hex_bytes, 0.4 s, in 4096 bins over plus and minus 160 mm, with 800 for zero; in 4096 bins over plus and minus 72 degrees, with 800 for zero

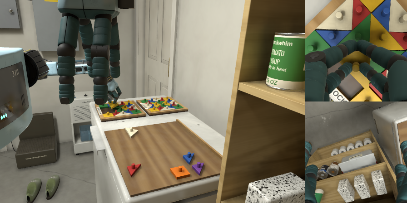R -76 74 307, 0 100 0, -3 0 100, 112, tips 19 -66 131, 19 66 131, -19 66 131, -19 -66 131. L -203 399 1191, 16 91 39, 93 0 -38, 0, tips 19 7 130, 19 -6 131, -19 -12 132, -19 12 132. Base. Camera 473, 1 32 95, 100 -2 0

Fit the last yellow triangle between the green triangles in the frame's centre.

8008008008008008000008008008008008008008008008008008008007DB7FC8347FC8047EFFFF800800800800800800800800800800800800800800800
